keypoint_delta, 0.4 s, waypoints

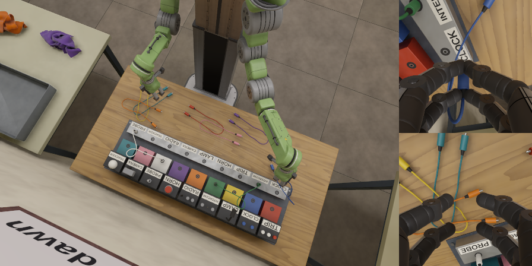R -228 1071 482, 0 100 0, 73 0 -68, 23, tips 18 -20 147, 18 20 147, -18 20 146, -18 -20 147. L 386 1074 60, 25 94 -24, 72 -1 69, 0, tips 18 3 147, 18 -6 147, -18 -11 147, -18 6 147. Base. Camera 1237, 0 97 25, 100 0 0

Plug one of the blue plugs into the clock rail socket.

R500500500497500503503500497t500500500i500500500m500500500r500500500 L466536459543481499551481492t500471481i500541471m500540473r500462473 B500500500
